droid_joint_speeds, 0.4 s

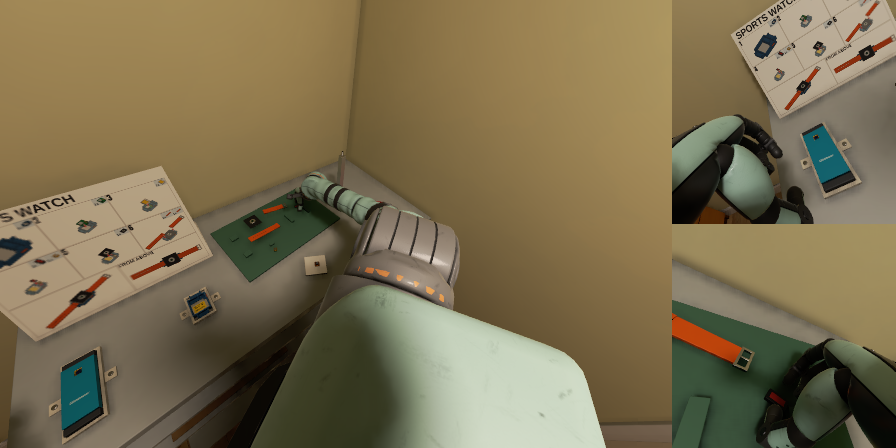R joints 6 52 5 64 54 -49 52, 430 -642 811, 19 16 -97, 63 -78 0, 15, tips 14 20 91, 15 58 91, 5 36 62. L joints 42 56 -43 117 71 -73 71, 467 145 972, -7 -23 -97, -96 28 0, 22, tips 13 -15 91, 13 -63 92, 5 -37 62. Torso joints 312. Base. Head -67 46. Camera 55 -75 1440, 23 -64 -74, -92 -39 6

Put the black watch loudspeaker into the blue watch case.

[0.01, -0.01, -0.01, -0.03, 0.00, 0.03, -0.02, 0.92, 0.002, 0.010, 0.000, 0.001, -0.016, 0.002, 0.000, 0.000, 0.000, 0.00, 0.00, 0.00, 0.00, 0.00, 0.00, 0.00, 0.72, 0.000, 0.000, 0.000, 0.000, 0.000, 0.000, 0.000, 0.000, 0.000, 0.000, 0.000, 0.000, 0.000, 0.00, 0.00]
